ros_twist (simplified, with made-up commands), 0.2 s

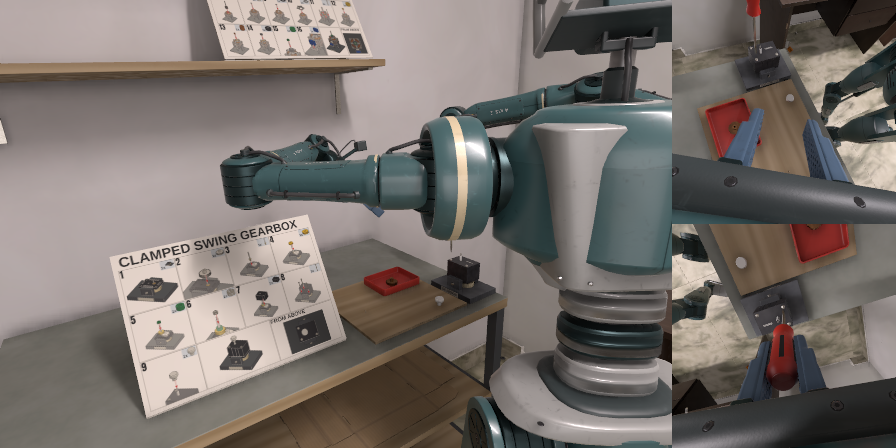R 489 105 249, -1 -1 -100, 88 47 -1, 22. L 409 304 262, 1 -70 -71, -100 -1 -1, 42. Base. Camera -549 346 530, 95 6 -30, 5 -100 -6

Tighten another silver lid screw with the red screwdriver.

right_twist: {linear: {x: -0.004, y: -0.005, z: -0.024}, angular: {x: 0.00, y: 0.00, z: 0.00}}
right_gripper: {position: 0.000}
left_twist: {linear: {x: 0.000, y: 0.000, z: 0.000}, angular: {x: 0.00, y: 0.00, z: 0.00}}
left_gripper: {position: 0.042}
cmd_vel: {linear: {x: 0.000, y: 0.000}, angular: {z: 0.00}}
